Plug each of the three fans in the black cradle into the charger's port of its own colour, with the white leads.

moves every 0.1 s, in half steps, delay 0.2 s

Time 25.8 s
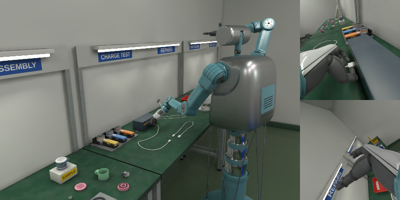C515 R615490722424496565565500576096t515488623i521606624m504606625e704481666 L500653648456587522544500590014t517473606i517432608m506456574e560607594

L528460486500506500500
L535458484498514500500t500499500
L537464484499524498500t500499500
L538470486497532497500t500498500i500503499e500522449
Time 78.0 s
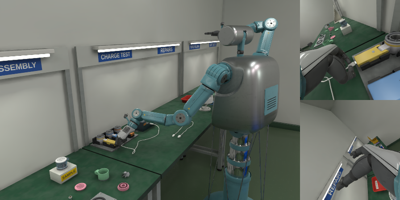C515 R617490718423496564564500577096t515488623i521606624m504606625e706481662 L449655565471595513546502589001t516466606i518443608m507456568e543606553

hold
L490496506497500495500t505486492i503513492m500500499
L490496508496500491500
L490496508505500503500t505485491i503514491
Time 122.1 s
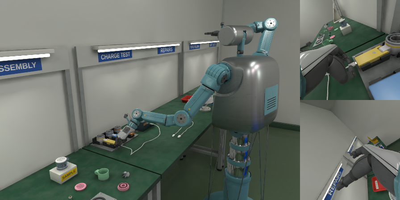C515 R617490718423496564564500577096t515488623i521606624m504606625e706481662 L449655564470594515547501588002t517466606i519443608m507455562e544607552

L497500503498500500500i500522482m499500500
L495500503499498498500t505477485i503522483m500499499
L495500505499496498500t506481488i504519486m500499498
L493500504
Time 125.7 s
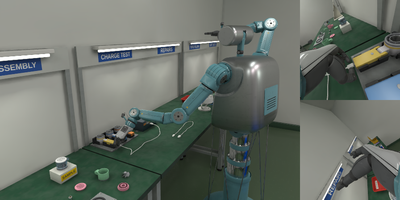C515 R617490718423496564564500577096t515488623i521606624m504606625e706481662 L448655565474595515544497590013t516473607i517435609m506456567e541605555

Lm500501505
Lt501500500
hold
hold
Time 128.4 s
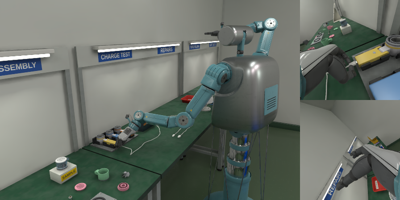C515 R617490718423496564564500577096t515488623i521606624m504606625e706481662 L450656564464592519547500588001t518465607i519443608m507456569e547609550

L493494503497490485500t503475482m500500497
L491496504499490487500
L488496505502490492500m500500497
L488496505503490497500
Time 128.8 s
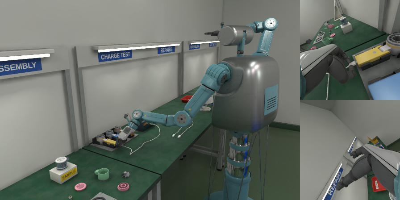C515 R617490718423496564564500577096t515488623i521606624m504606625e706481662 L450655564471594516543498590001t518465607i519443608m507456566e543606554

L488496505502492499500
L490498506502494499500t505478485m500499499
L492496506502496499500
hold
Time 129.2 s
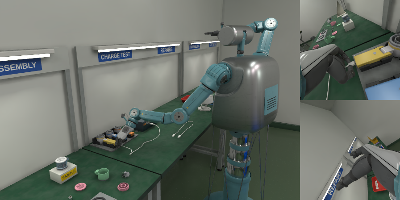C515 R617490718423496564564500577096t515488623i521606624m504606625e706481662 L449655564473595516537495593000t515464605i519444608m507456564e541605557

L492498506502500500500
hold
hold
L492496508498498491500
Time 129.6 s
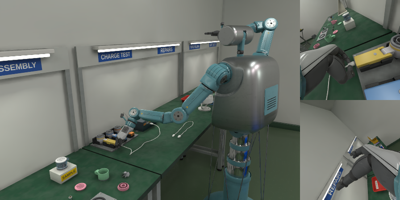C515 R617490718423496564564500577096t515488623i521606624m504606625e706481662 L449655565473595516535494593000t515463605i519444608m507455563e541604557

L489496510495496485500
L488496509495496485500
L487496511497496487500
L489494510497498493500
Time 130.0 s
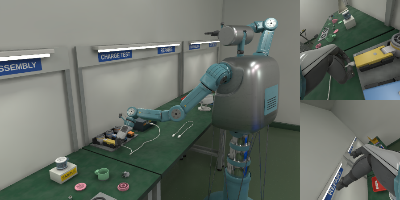C515 R617490718423496564564500577096t515488623i521606624m504606625e706481662 L449656565481597513532494594000t514463605i519444608m507455563e536600560

hold
hold
Lt509478486
hold
L491496510502498500500
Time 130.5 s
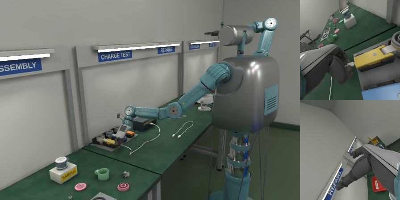C515 R617490718423496564564500577096t515488623i521606624m504606625e706481662 L449655565484598511531494595000t513463605i519444608m507455563e534598562

L491496512501494502500
L489496514503492503500
L488496516503492505500
L486496515503494505500t508479485
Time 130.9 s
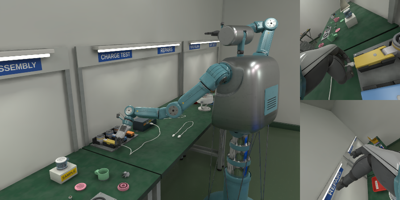C515 R617490718423496564564500577096t515488623i521606624m504606625e706481662 L449655565483598511527494596000t513463605i519444608m507455563e534597563

L486496515501496502500
hold
hold
L489496514
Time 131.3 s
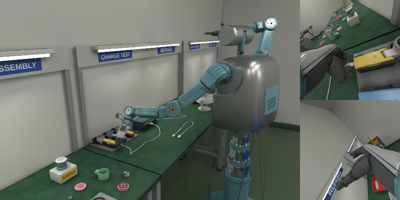C515 R617490717423496564564500577096t515488623i521606624m504606625e706481662 L448655565481598511523493597000t511462604i519444607m507455563e533596564

hold
hold
L490496516501500506500
L490496518500498508500
L489498520505498505500
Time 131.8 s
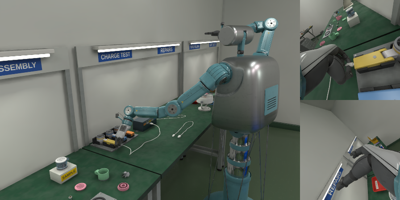C515 R617490717423496564564500577096t515488623i521606624m504606625e706481662 L448655565480597511523494597000t510462604i519444607m507455563e533596564

L487496520510500502500
L487496520
L487496520501502502500
hold
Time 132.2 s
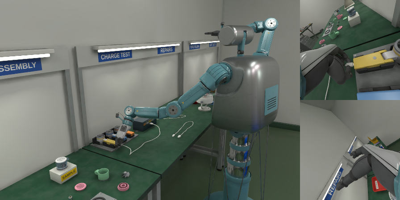C515 R617490717423496564564500577096t515488623i521606624m504606625e706481662 L448655565478597513521491597000t510461603i519444607m507455563e533597563

hold
hold
L490498518504498507500
L490498518507494512500
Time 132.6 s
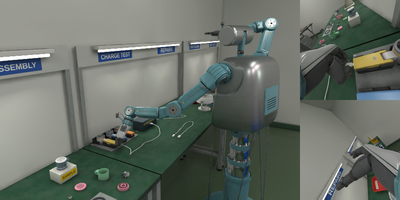C515 R617490717423496564564500577096t515488623i521606624m504606625e706481662 L448655565478597512521492597000t509461603i519444607m507455563e533597564

L489500520509492514500
L490500518507494512500
L490498518506498508500t511481488
hold
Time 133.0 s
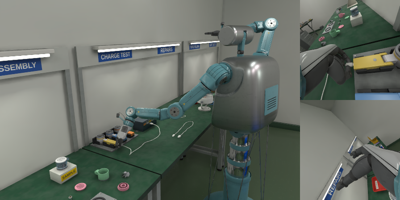C515 R617490717423496564564500577096t515488623i521606624m504606625e706481662 L448656566469594515516489598000t509461603i519444607m507455563e536600563

hold
L489498520497498505500
L489498520493494511500
L489498522500494508500
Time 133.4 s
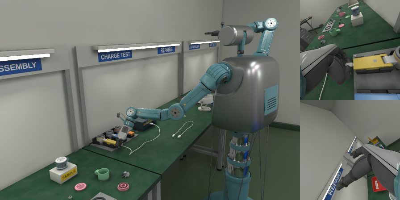C515 R617490717423496564564500577096t515488623i521606624m504606625e706481662 L447656566467593515514490598000t509460603i519444607m507455563e537600563

L487498522505496503500
hold
L487496520501502502500
L490496518500502502500
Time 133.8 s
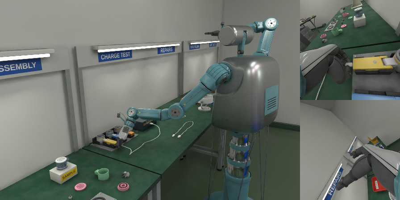C515 R617490717423496564564500577096t515488623i521606624m504606625e706481662 L447656566463592513510490599000t509460602i519444607m507455563e536600564

hold
hold
hold
L495498513500518500500
L496498507500534500500
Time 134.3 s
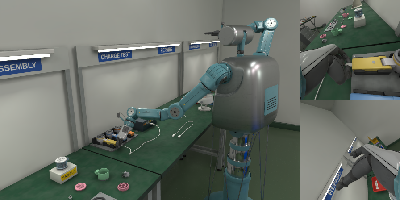C515 R617490717423496564564500577096t515488623i521606624m504606625e706481662 L447656566462592513510491599000t509460602i519444607m507455563e536600564

L500500502502542500500e526526453
L500500500502540500500t508485492i503518488
L500500502500526500500t502494497i501507497
Lt498499499i500501500
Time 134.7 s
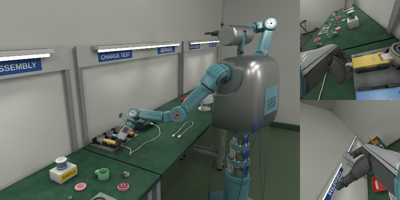C515 R617490718423496564564500577096t515488623i521606624m504606625e706481662 L447656566466592521532490594000t511462604i519444607m507455563e541605555

L497500503t498500499i500499500
Lt499501498i500499499
Lt499502499i500499499
Lt500505501i499495499m500500502
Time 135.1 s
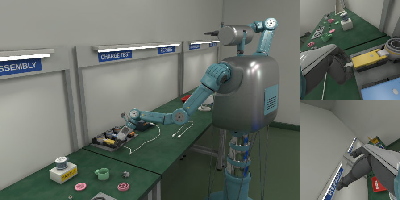C515 R617490718423496564564500577096t515488623i521606624m504606625e706481662 L447656566468592523539491592000t510463604i519441608m507455563e542605554

Lt504508502i499493500m500501506
Lt507506502m500500506
Li499498500m500500506
L502500500t504500501m500500505
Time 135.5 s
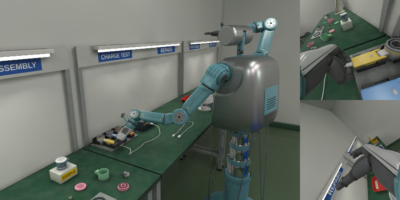C515 R617490718423496564564500577096t515488623i521606624m504606625e706481662 L447656566468592523539490592010t512470605i518435608m507456567e542605554

L505500497i500501500m500501504
L510500494
Lm500500502
hold
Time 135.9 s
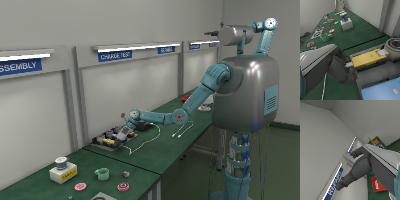C515 R617490718423496564564500577096t515488623i521606624m504606625e706481662 L448656566468592523539490592011t517471606i517434608m507457573e543606554

hold
L505494497
L512484495t500503500i499497500
L523470491500502502500t500505500i499495500
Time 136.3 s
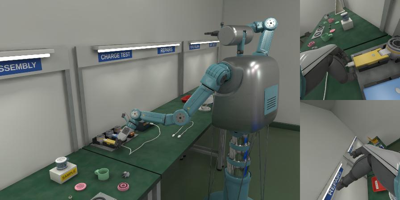C515 R617490718423496564564500577096t515488623i521606624m504606625e706481662 L449655565468592523539490592011t517471606i518435608m507456574e543606553

L530456493499506504500t500503500i500498500
L538448505499514506500t499507501i499494500
L541444518498522508500t500503500i500497500
L542446531495528511500t499507501i499493500e535516463
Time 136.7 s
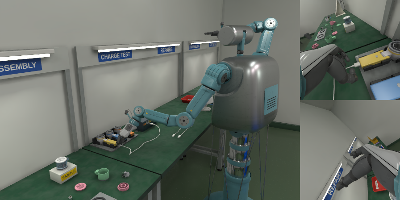C515 R617490718423496564564500577096t515488623i521606624m504606625e706481662 L455647565466591524544492590018t517476606i517430608m507456574e549610548

L542446541495532513500t500502500i500498500e532512462
L542448547494536515500t499507502i499494502
L541448545494536515500t500502500i500498500
L543450545497536514500t499507505i499493505
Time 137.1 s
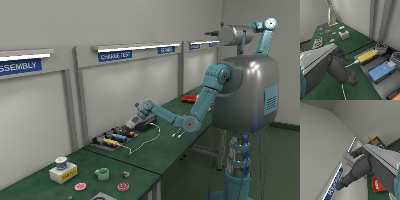C515 R617490718423496564564500577096t515488623i521606624m504606625e706481662 L463635573464589529563500578026t516482607i516424608m507456574e557613540

L542454547499536514500t499509511i499489513
L546462550501536515500t499513515i499486516e524500467
L549468553503536515500t501514511i500488510e524500467
L551474553507534514500t500509505e528500468
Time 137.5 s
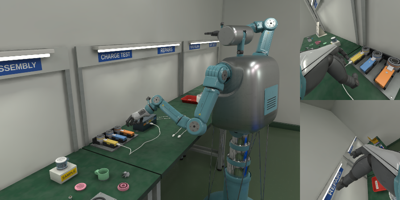C515 R617490718423496564564500577096t515488623i521606624m504606625e706481662 L473625583463585537581510558044t515493619i515410622m507456574e562614534

L553480556509534512500t501504502
L553482556509536512500t499502501
L553482556509536514500
L553482556509536514500
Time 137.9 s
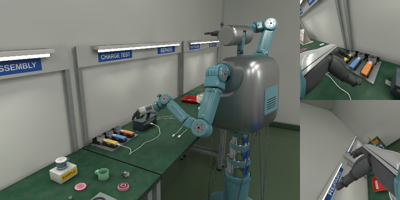C515 R617490718423496564564500577096t515488623i521606624m504606625e706481662 L484620595466579551592516537056t516502625i515404625m507456574e568614528

L553480556511536513500e511492472
L551480555511536513500e504490472
L550480557509536514500e501490478
L552482558509536514500e496490481
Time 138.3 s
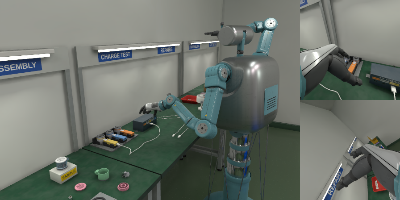C515 R617490718423496564564500577096t515488623i521606624m504606625e706481662 L495615607473572564596524514057t515503625i515404625m507456574e571613523

L553482556509534512500e492488484
L549482553509534512500
L544482549509532512500
L534488539506524508500
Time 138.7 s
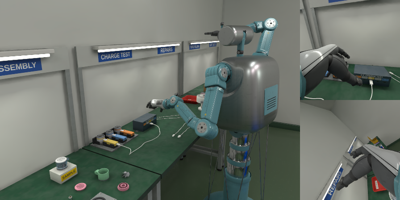C515 R617490718423496564564500577096t515488623i521606624m504606625e706481662 L507611620483565574594534491057t515503625i515404625m507456574e569610519

L521490525505516505500
L509494512
hold
hold
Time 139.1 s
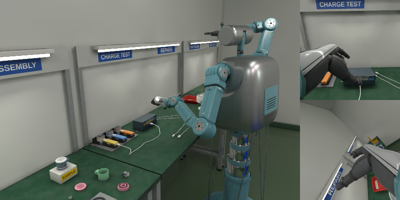C515 R617490718423496564564500577096t515488623i521606624m504606625e706481662 L512609626490562578590539481057t515503625i515404625m507456574e567609519

L500500500
hold
Rt505503501i500503499
Rt534524501i501513494m500508499
Rt557554489i503522488m500522494
Rt552579468i505531477m500535486
Rt514587454m500532484
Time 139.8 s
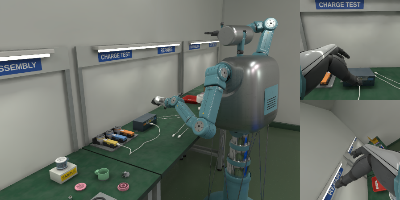C515 R617490718423496564564500577096t537501625i522613621m504611625e706481662 L512609626490562578590539481057t515503625i515404625m507456574e567609519

Rt485566461m500521486
Rt478537477m500512489
Rt489512492i499501499m500505495
Rt496495505i494480515m500481513
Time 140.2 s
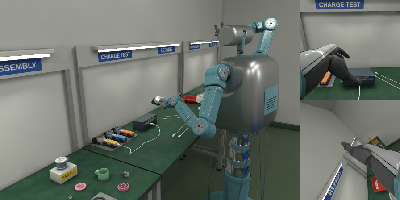C515 R617490718423496564564500577032t567596578i526638604m504648607e706481662 L512609626490562578590539481057t515503625i515404625m507456574e567610519

Rt494479513i491447525m500432521
Rt484466513i493424518m501401489
Rt472457503i498434505m502421458
Rt470461494i500462497m500462452
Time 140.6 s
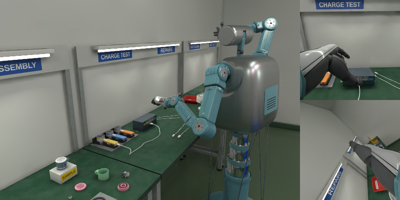C515 R617490718423496564564500577000t555589585i518602625m504604626e706481662 L512609626490562578590539481057t515503625i515404625m507456574e567610519

Rt480477494m500491479
Rt490490496m501498493
Rt497497498i501497499
Rt498498499i501497499m501500496
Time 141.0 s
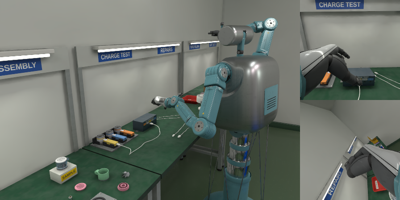C515 R617490718423496564564500577000t525547583i517552626m505544578e706481662 L512609626490562578590539481057t515503625i515404625m507456574e567610519

R503504505496500501500t498498499
R507512514491500504500t499499498
R513522522484498507500t499500498
R517534531477496511500e523520516
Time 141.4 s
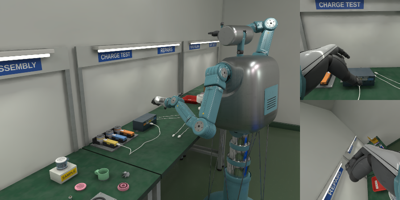C515 R617491718423497564564502577000t522544582i518547624m506544575e707482663 L512609626490562578590539481057t515503625i515404625m507456574e567609519

R520544536470496513500e529524517
R522554538463496518500e533530524
R521564540456494522500e538540530
R519574540450492527500e542548532
